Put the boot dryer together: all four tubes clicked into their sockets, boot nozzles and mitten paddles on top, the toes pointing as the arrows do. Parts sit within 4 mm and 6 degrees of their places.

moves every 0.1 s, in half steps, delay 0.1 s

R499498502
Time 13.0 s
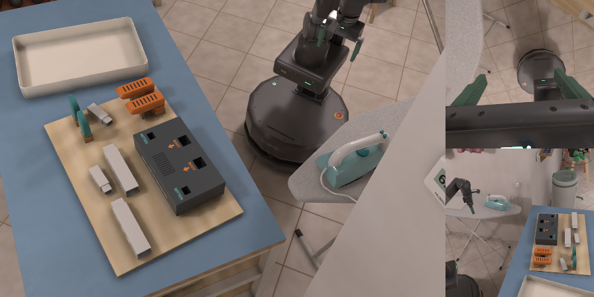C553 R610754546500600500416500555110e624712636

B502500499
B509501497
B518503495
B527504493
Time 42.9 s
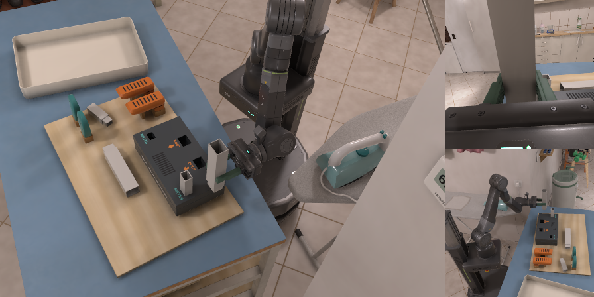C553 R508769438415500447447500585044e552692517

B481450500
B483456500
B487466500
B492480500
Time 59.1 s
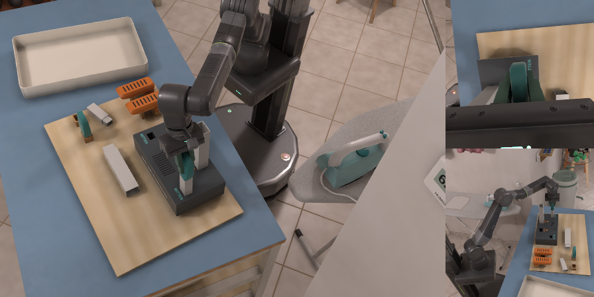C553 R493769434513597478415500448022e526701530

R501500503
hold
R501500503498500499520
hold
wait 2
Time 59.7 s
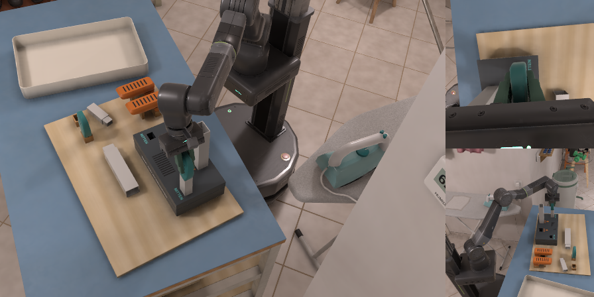C553 R493769434513597478415500448026e526701530

hold
hold
R499492504
R497466508
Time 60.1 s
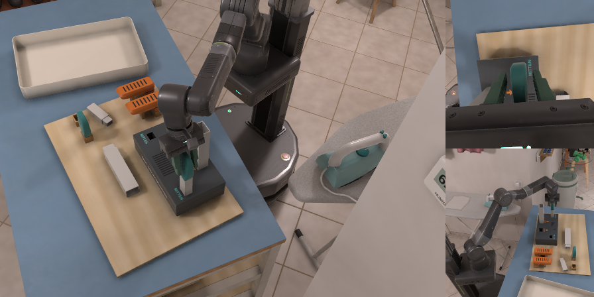C553 R493769434513597478415500448042e526701530

R494436511
R490416518
R480416527
R458448547
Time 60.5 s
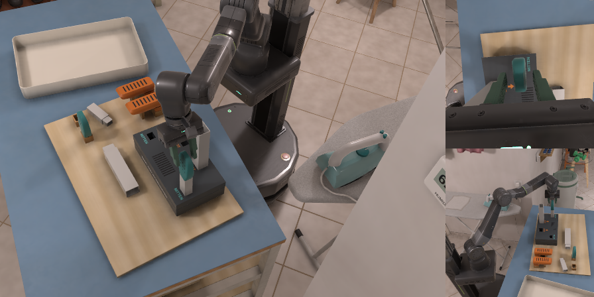C553 R491755437513597477415499448042e525698534

R439488566500500500504
R432516574
R433530572
R434538570
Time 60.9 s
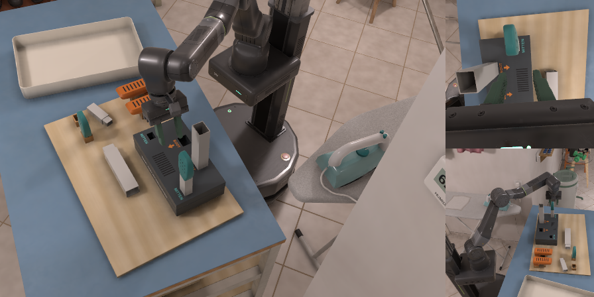C553 R478754450513596477415500448042e520692543

R434538568
R436538569500494500500
R435538571498490499500
R435538571498488499500
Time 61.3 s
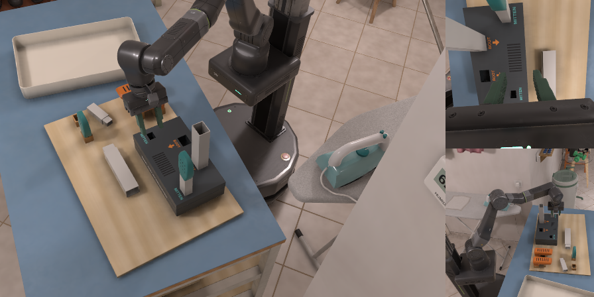C553 R463763465514596477416500445046e514690549

R436538569496486499500
R436540569497486497500
R436540569497486497500
R436538569497486497500
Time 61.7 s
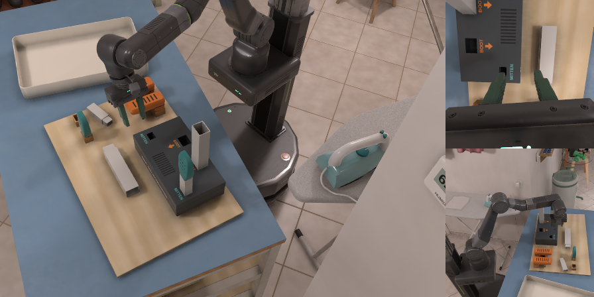C553 R447773482519595476423500436046e505692554

R436538569497486497500
R437538567499486497500
R437538567498486499500
R436540569498488499500
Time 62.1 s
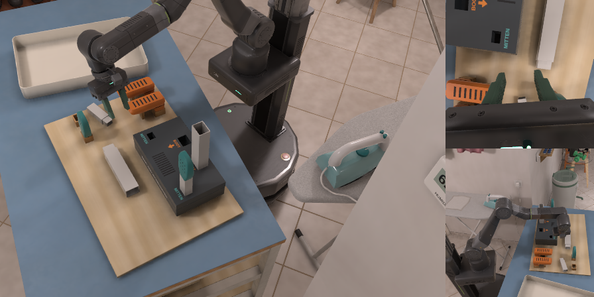C553 R434781495524594477430500429046e494696557

R438538570499492497500
R439540568
R437542565
R443546561
